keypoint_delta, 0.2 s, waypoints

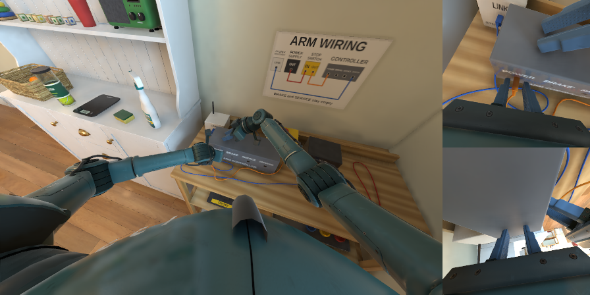R 24 497 517, -65 71 29, -40 0 -92, 30. L -28 556 451, 20 77 60, 95 0 -32, 27. Base. Camera 612, 0 75 66, 100 0 0

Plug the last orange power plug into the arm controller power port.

R500496500500502496504502504 L499494500500500500500500500 B500500500
